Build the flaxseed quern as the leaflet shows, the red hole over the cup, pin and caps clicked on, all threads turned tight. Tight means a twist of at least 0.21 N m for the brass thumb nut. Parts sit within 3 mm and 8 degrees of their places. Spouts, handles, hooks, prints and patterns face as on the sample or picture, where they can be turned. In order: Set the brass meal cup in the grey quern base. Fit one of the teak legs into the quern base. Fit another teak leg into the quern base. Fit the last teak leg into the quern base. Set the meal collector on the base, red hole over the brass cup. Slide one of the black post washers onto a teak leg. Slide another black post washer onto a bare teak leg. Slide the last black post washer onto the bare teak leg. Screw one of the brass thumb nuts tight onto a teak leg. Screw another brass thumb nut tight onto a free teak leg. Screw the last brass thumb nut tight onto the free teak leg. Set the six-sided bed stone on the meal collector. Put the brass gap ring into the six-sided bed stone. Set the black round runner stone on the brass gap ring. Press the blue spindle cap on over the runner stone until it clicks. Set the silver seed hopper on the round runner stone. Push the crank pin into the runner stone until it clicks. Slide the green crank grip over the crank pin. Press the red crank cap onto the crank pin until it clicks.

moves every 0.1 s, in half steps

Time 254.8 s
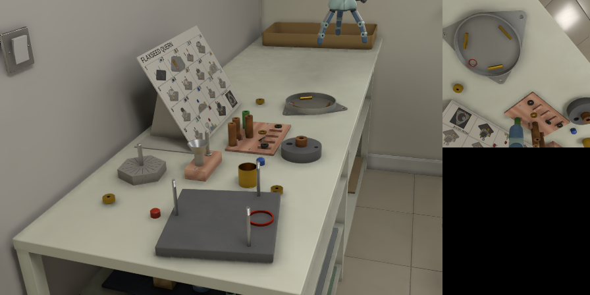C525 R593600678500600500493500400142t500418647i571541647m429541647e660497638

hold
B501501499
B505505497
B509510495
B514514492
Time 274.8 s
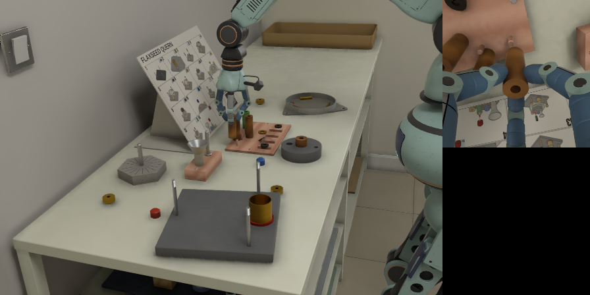C525 R501639605495600499410495458018t500482646i514508646m485508646e566518586

R491478417500502500500
R488472399
R486472398500502500500
R482470401500502500500
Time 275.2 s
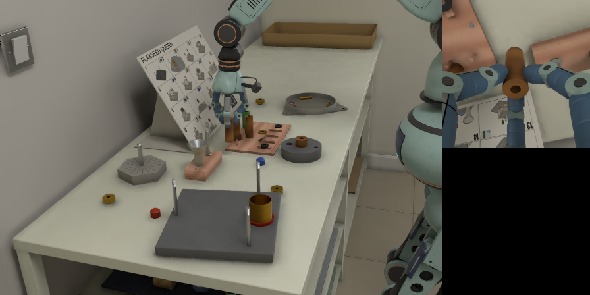C525 R498634584495600499409495459018t500482646i514508646m485508646e567513575

R481470402498502499500
R479466403498502499500
R476466404498502499500
R473464405500502500500
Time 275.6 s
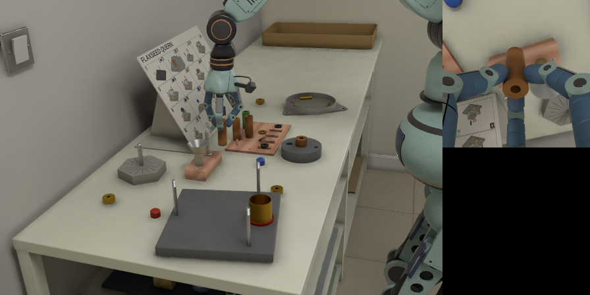C525 R495628566495600499408495460018t500482646i514508646m485508646e567512565

R470464405500502500500
R467464408498502499500
R463466411498502499500
R459468410i490492494
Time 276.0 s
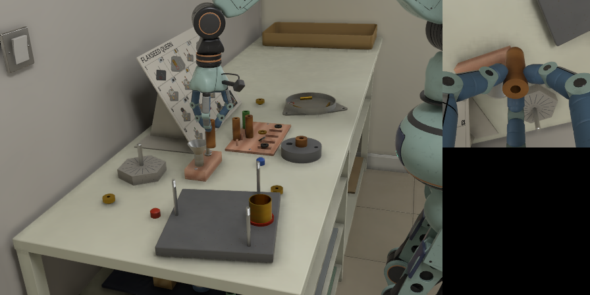C525 R487619543496600500408496462018t500482646i514508646m485508646e565514555

R455472408500502500500
R452478409
R451486408500502500500
R451498408
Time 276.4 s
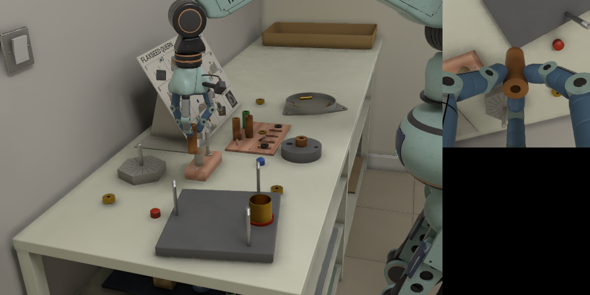C525 R477614523496600500407497463018t500482646i514508646m486508645e560525544

R453504407498502499500
R463508422
R476510445
R488506473
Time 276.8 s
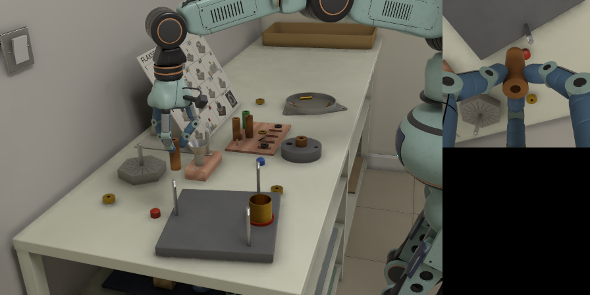C525 R469615506497600500407498464018t500482646i514508646m486508645e553546535

R494502490
hold
hold
hold
hold
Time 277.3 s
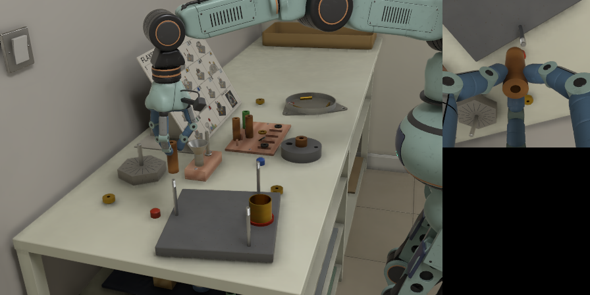C525 R469616505497600500407497464018t500482646i514508646m486508645e553549534

R504504484499500502500
R505510471
R503512479
R498514495
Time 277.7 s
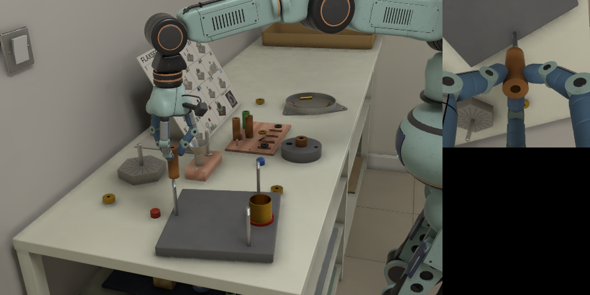C525 R469617501496600499407496464018t500482646i514508646m486508645e553550532

R497512501
R496512503
R497512501
R500512500
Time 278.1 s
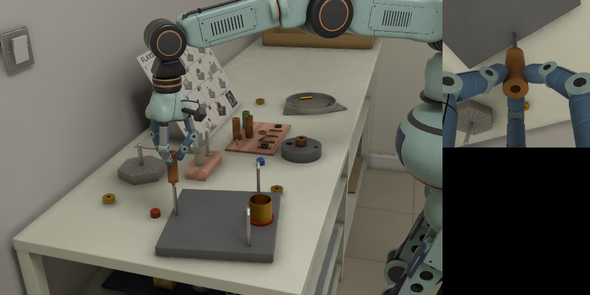C525 R469620501496600499407496464018t500482646i514508646m486508645e552552532

hold
R500502500
hold
hold
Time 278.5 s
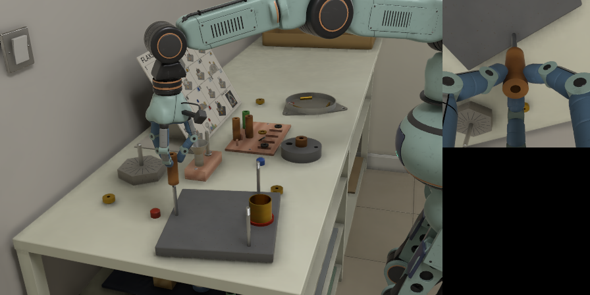C525 R469621501496600499407496464018t500482646i514508646m486508645e552552532

R500528500
R500556500
R500568500
R498564499501500498500
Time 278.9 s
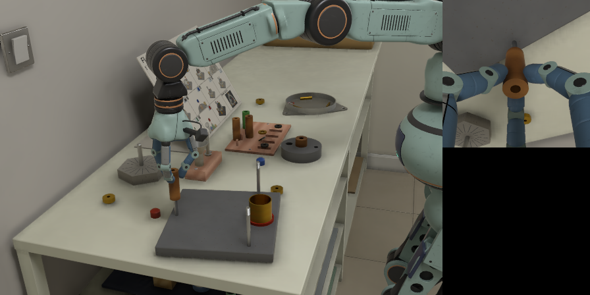C525 R469632501496600499407496464018t500482646i514508646m486508645e552556532

R498556499
R498548499
R500532500
R500516500
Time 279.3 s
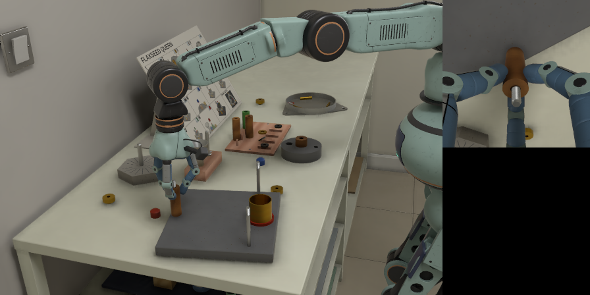C525 R469641501497600500407497464018t500482646i514508646m486508645e551564531

R500506500
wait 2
Rt500507497i492494496m508495496
Rt500503499i497498499m503498499
Rt500499500i501501500m499501500
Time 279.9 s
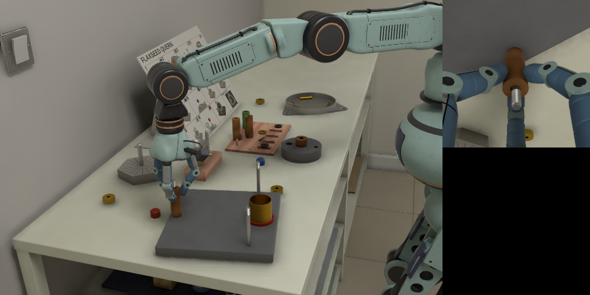C525 R469642501497600500407497464018t500482646i515508646m485508646e551565531

Rt500497500i503502500m497502500
Rt500495500i504502500m496502500
Rt500493500i507504500m494504500
Rt500495500
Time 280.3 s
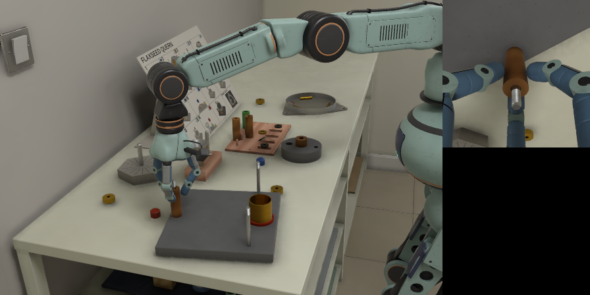C525 R469642501497600500407497464026t500478646i518510646m482510646e551565531

hold
Rm498501501
hold
R500494500
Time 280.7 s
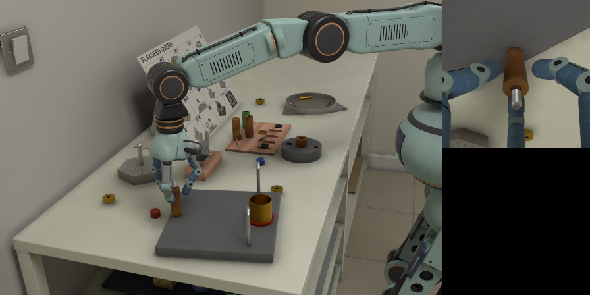C525 R469642501497600500407497464036t500474646i523513646m478513647e551565531

R500460500
R500424504t500499501m499500500
R506408522500498500500
R512412544501494498500
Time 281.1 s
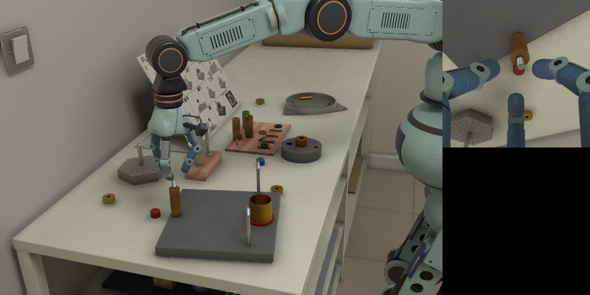C525 R469626504497600500407497463037t500473647i523513646m477513647e552554533

R518422565501490498500
R522434579501488498500
R527448586501486498500
R531462593501486498500
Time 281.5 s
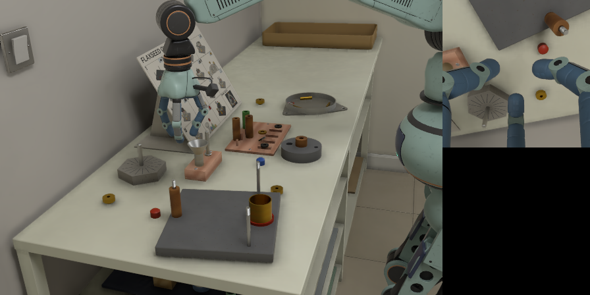C525 R474613521498600500411498454037t500473647i523513646m477513647e557531542

R535476597501488498500
R535488597501488498500
R536498600501486498500
R536506600501486498500
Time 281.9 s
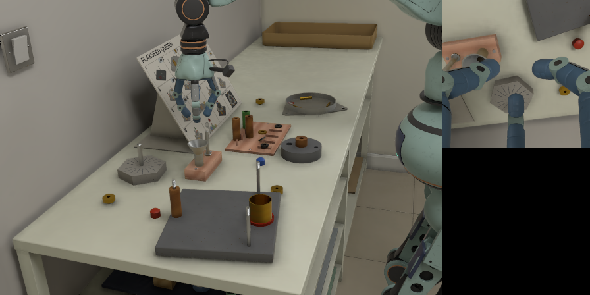C525 R481611540498600499415498447037t500473647i523513646m477513647e563517554

R534512599501486498500
R533516596502486497500
R534522595502486497500
R533528596501486498500
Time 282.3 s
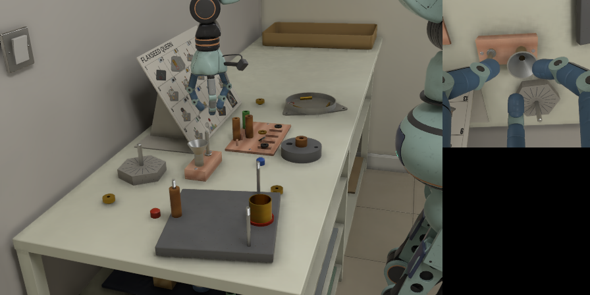C525 R489615565500600500423500437037t500473647i523513646m477513647e567512564

R533530596501486498500
R532532594501486498500
R531536595501484498500
R531538593501484498500
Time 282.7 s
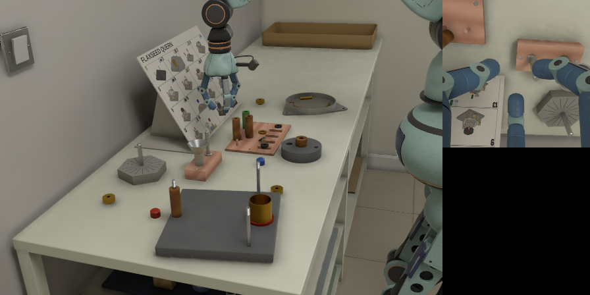C525 R496622585501600499431500428037t500473647i523513646m477513647e568511574

R531542593501484498500
R529544592501486498500
R526546593501486498500
R522546588501486498500
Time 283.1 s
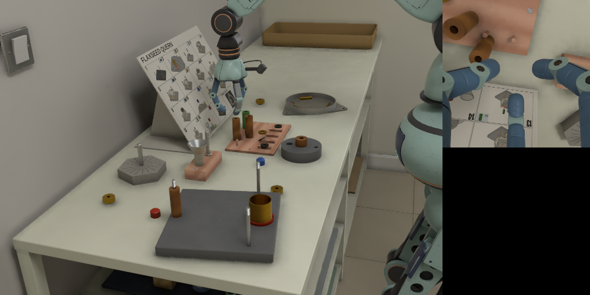C525 R502632606502600499439501421037t500473647i523513646m477513647e567515584

R515538571502488501500
R510530552502492501500
R506514526
R502506508
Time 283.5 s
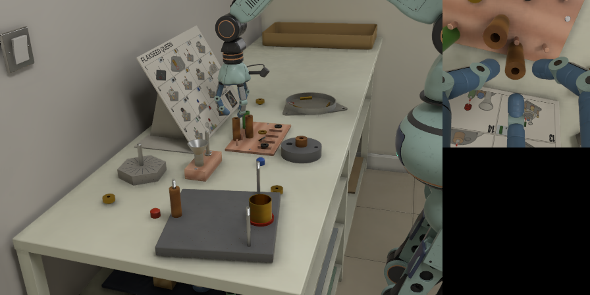C525 R504637615502600500443501418037t500473647i523513646m477513647e567520591

hold
hold
R497526501498500499500
R496550503
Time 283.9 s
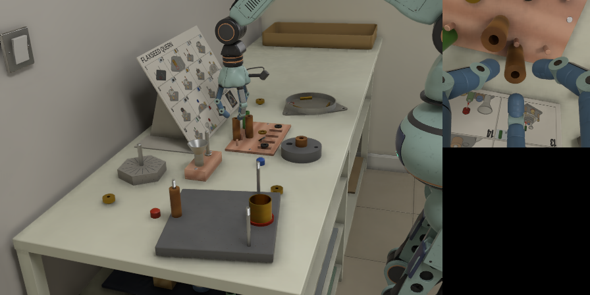C525 R504641615503600499443501418037t500473647i523513646m477513647e566521591

R497544501
R500524500
R501510498
hold
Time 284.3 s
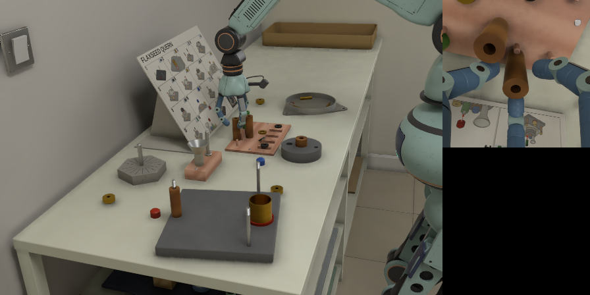C525 R504646615503600499443501418037t500473647i523513646m477513647e563525592

hold
Rt500507500i496498501m506497500
Rt500512500i491495501m510494500
Rt500507499i495497500m505497499
Rt500505498i494496497m507496497
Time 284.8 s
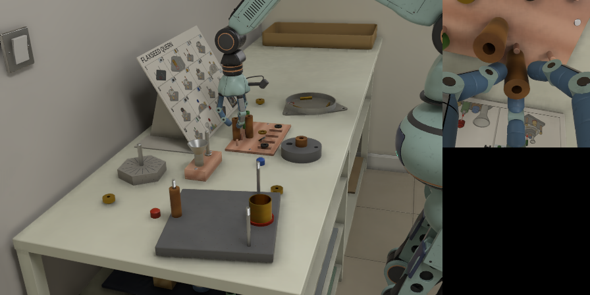C525 R504646615502600499443501418024t500481647i518511647m482510647e563525592

Rt500509496i489494495m511494495
Rt500512495i485492493m515492493
Ri487493494
hold
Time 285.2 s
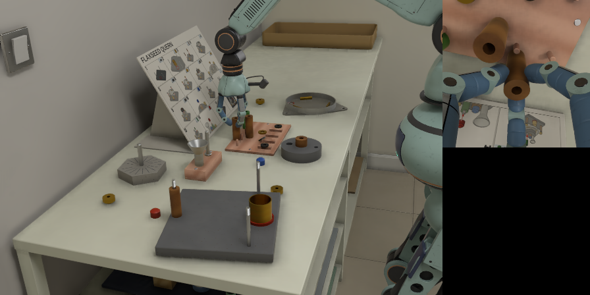C525 R504646615502600499443501418018t500484646i515509646m486509646e563525592

Ri488492493
hold
hold
hold
R500498500
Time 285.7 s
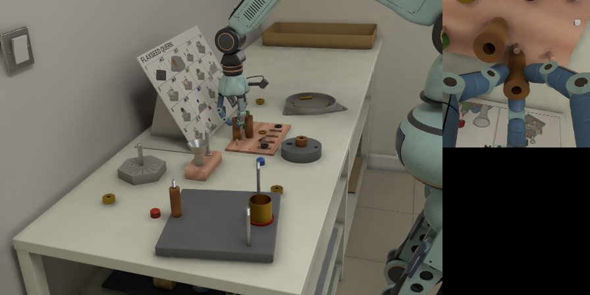C525 R504646615502600499443501418018t500484646i515509646m486509646e563525592

R500486500m512491494
R500472500
R500470500
R502476501
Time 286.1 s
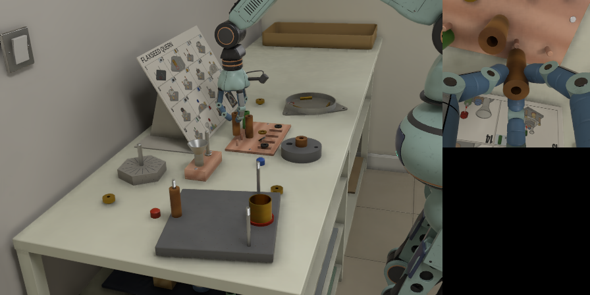C525 R504642615502600499443501418018t500483646i515509646m485508646e565522591

R500486500
hold
R500500500
hold
R499498493
